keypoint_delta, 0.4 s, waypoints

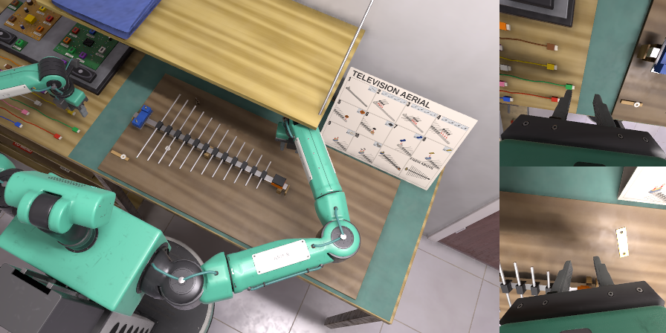R 186 1240 604, 0 100 -1, 98 0 -19, 40. L -526 1221 722, 1 100 1, 89 0 -45, 40. Base. Camera 1343, 4 92 40, 100 -4 0

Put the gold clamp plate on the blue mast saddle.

R597519475501501497502501504 L500500500 B500500500
